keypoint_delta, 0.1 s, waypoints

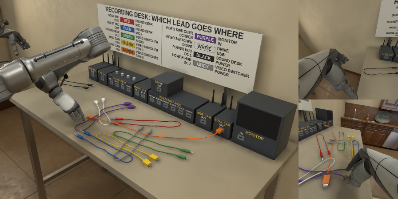R -313 704 1197, 33 91 27, 63 0 -78, 7, tips 16 33 134, 17 66 135, 7 47 80, -11 43 71. L -709 516 1625, 42 91 -2, -6 0 -100, 104, tips 9 10 133, 25 -112 135, 6 -113 135, -11 -113 131. Base. Camera 1609, 0 45 89, 100 0 0

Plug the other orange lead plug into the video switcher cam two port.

R503501503502501496497501504t501505499i500496499m499500500r500500499 L501500500498500499500499499 B500500500
